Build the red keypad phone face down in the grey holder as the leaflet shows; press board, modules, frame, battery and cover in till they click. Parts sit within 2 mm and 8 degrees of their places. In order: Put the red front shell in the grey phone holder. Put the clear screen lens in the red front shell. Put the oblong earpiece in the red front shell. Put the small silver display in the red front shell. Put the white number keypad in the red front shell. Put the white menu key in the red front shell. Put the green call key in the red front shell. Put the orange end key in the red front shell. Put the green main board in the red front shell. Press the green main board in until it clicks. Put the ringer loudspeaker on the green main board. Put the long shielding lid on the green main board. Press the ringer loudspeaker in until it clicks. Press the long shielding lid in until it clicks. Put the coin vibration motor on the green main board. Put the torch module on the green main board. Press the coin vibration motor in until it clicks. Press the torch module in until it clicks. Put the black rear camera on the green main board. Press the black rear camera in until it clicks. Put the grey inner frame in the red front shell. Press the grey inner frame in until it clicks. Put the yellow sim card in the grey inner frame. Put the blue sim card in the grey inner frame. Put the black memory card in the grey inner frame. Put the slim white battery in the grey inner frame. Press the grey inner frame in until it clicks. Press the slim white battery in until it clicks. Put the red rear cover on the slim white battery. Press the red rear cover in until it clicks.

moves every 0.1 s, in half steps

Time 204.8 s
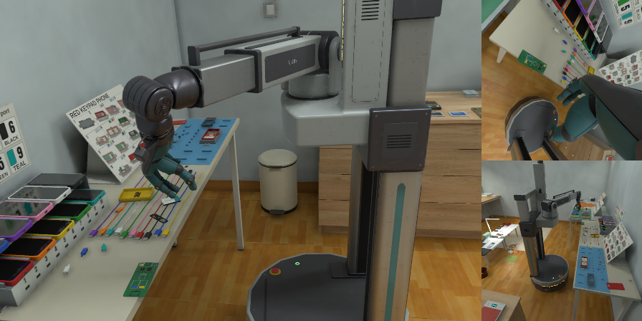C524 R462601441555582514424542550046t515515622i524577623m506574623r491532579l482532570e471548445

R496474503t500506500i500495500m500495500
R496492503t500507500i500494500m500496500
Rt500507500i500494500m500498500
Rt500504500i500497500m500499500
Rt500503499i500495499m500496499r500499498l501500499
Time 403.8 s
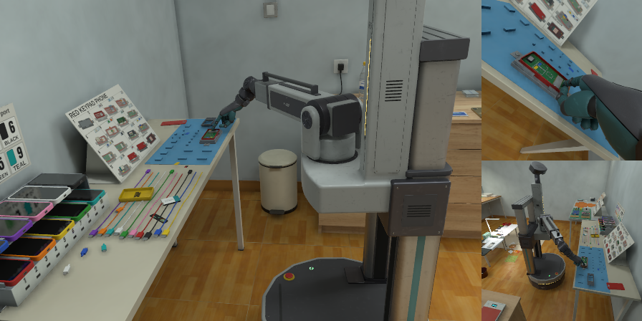C524 R475655682493600501402493518000t533578594i529619612m505529574r492526569l481528564e516606657

R496524499i499490504
R496520499i500491504
Ri500488506
Ri500487506
R498510498i500486507
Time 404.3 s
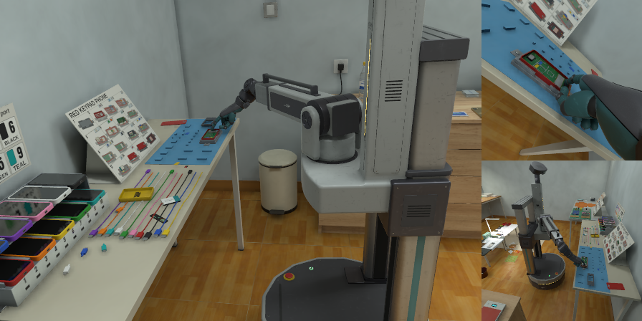C524 R474656682492600501402492518000t533578594i529621609m505529574r492526569l481528564e516607657

R498504498i500485508
R498492500i500484508
R498484500i500483508
R500478500i499484507
R501474506499500496500i498484506
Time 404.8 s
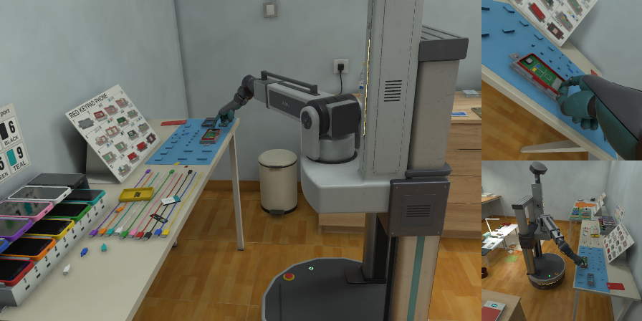C524 R474653682495600501402495517000t533578594i530608616m505529574r492526569l481528564e515603657

R501476516i498489504
R501482526i499503499
R504494530i500509497
R503500524i500509497
Ri500506498
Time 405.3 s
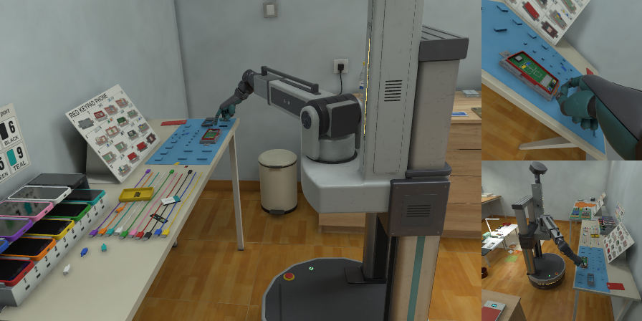C524 R475649688496600500402496518000t533578594i529607617m505529574r492526569l481528564e515600664

R498500502
Ri500502499
hold
R485498505
R458494514500500498500
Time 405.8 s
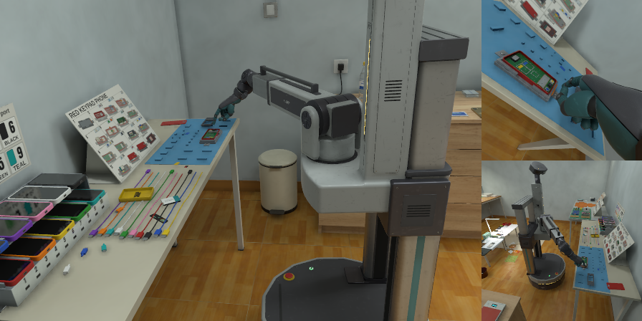C524 R473649689497600500402497518000t533578594i529610616m505529574r492526569l481528564e514600665

R433490525
R417488532502500498500
R411486533501500496500
R413486533
R424488529
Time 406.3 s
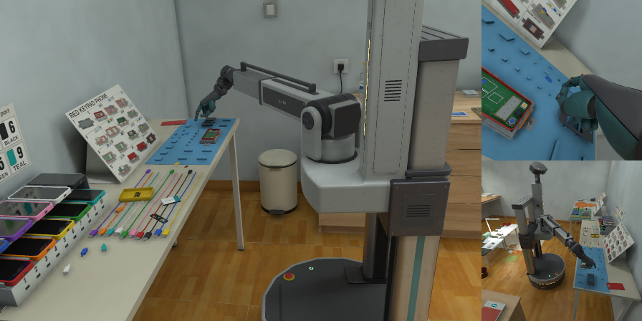C524 R451645698500600500402500517000t533578594i529610616m505529574r492526569l481528564e493596674

R443492521502500500500
R466494513
R484498503500500500500
hold
hold
hold
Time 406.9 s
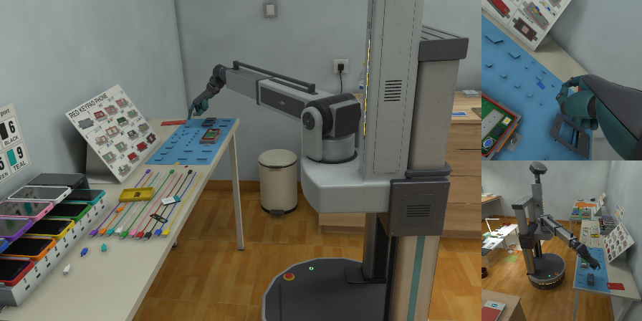C524 R445644700500600500402500518000t533578594i529610616m505529574r492526569l481528564e486595678

R525502481500504502500
R552508462500508502500
R569510446500510502500
R578512440500512502500
R582512440500514502500
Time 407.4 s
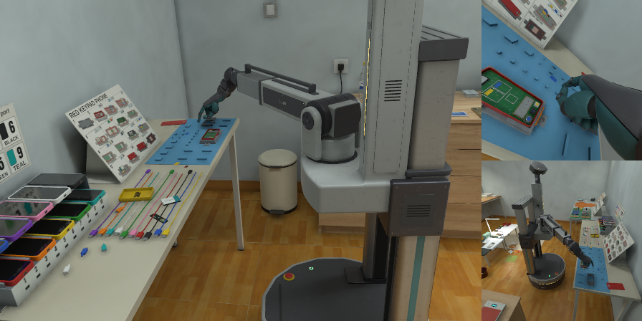C524 R459647690498600501403498525000t533578594i529610616m505529574r492526569l481528564e500598665

R578514440500512502500
R562516453500510500500
R544518465500506500500
R521518482
R505516495
